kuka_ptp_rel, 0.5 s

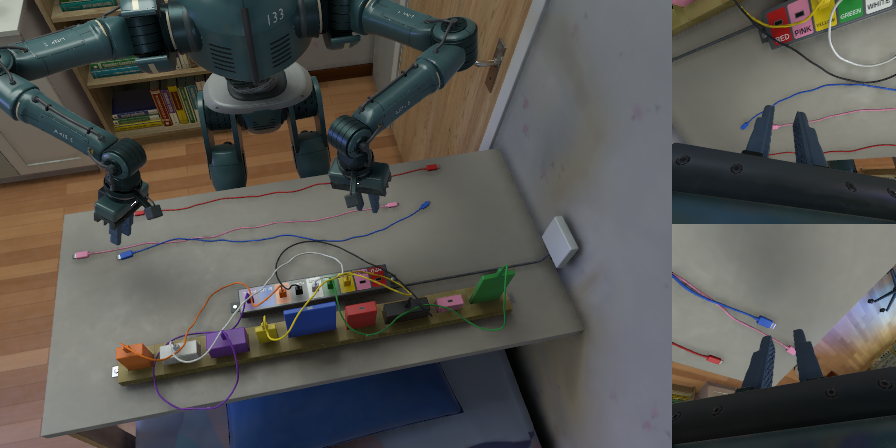R joints 116 59 -124 117 77 -85 1, 433 -335 118, 17 -34 -92, 81 -49 33, 23. L joints 106 35 -104 96 94 -92 29, 492 186 165, 7 19 -98, -50 -84 -20, 23. Torso joints 408. Base. Camera 1074 5 1052, -52 10 -85, 19 98 0

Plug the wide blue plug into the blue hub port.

R: PTP_REL {A1 -7.25, A2 -3.40, A3 -1.39, A4 -0.67, A5 -6.95, A6 -5.07, A7 -12.73}
L: PTP_REL {A1 -2.09, A2 9.62, A3 -6.46, A4 2.99, A5 -1.88, A6 -8.30, A7 -19.27}
SET_torso({t1 0.9})
